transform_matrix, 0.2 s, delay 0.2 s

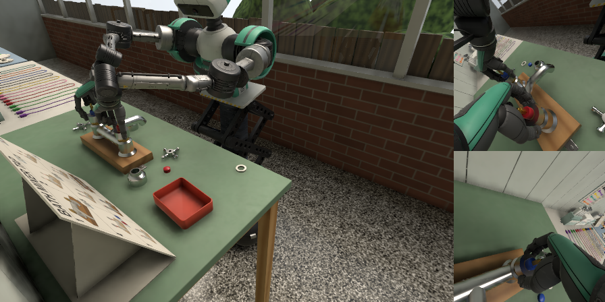R 617 -92 964, -1 -1 -100, 69 -72 0, 40, tips 15 17 125, 24 72 126, 6 72 127, -9 40 66, -21 39 59. L 616 86 963, 0 1 -100, 27 96 1, 41, tips 15 -15 125, 25 -71 126, 7 -71 127, -10 -40 66, -21 -39 60. Base. Camera 943 839 1380, -61 -56 -56, -66 75 -4
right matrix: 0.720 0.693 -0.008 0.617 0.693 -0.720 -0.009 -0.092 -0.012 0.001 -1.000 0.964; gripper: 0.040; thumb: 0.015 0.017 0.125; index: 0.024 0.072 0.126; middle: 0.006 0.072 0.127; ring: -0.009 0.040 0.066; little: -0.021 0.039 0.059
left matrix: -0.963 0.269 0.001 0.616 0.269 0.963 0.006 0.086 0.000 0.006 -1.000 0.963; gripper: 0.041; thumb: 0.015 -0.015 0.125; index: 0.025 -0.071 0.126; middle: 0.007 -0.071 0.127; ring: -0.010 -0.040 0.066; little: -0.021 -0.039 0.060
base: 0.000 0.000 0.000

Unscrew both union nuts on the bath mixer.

right matrix: 0.190 0.982 -0.014 0.617 0.982 -0.190 -0.003 -0.092 -0.006 -0.013 -1.000 0.962; gripper: 0.024; thumb: 0.016 0.035 0.121; index: 0.023 0.066 0.124; middle: 0.006 0.066 0.123; ring: -0.010 0.040 0.063; little: -0.021 0.039 0.057
left matrix: -0.942 -0.337 0.002 0.618 -0.336 0.942 0.011 0.087 -0.005 0.010 -1.000 0.963; gripper: 0.024; thumb: 0.017 -0.038 0.121; index: 0.023 -0.065 0.124; middle: 0.006 -0.064 0.123; ring: -0.010 -0.040 0.063; little: -0.021 -0.039 0.058
